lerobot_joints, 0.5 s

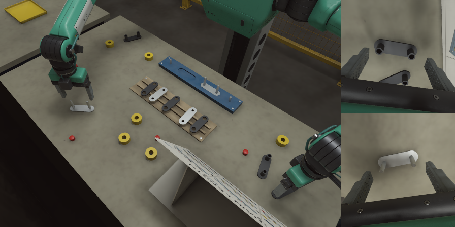R joints 97 17 -115 51 -71 77 -8, 783 -187 78, 0 -1 -100, -61 79 -1, 92. L joints 95 76 -105 93 -89 80 -96, 546 545 61, 0 0 -100, 92 -40 0, 97. Torso joints 623. Base. Camera 987 446 742, -45 -40 -80, -68 73 2
{"right_j1.pos": 96.5, "right_j2.pos": 17.2, "right_j3.pos": -114.8, "right_j4.pos": 50.9, "right_j5.pos": -70.7, "right_j6.pos": 76.6, "right_j7.pos": -7.6, "right_grip.pos": 84, "left_j1.pos": 94.6, "left_j2.pos": 75.6, "left_j3.pos": -104.6, "left_j4.pos": 92.9, "left_j5.pos": -89.2, "left_j6.pos": 79.8, "left_j7.pos": -96.4, "left_grip.pos": 88, "t1.pos": 622.6, "forward.pos": 0.0, "left.pos": 0.0, "turn_left.pos": 0.0}

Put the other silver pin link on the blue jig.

{"right_j1.pos": 94.9, "right_j2.pos": 16.3, "right_j3.pos": -114.8, "right_j4.pos": 49.1, "right_j5.pos": -71.2, "right_j6.pos": 75.8, "right_j7.pos": -10.3, "right_grip.pos": 84, "left_j1.pos": 93.3, "left_j2.pos": 76.2, "left_j3.pos": -104.9, "left_j4.pos": 93.9, "left_j5.pos": -89.9, "left_j6.pos": 78.2, "left_j7.pos": -96.0, "left_grip.pos": 88, "t1.pos": 622.6, "forward.pos": 0.2, "left.pos": 0.1, "turn_left.pos": 0.0}
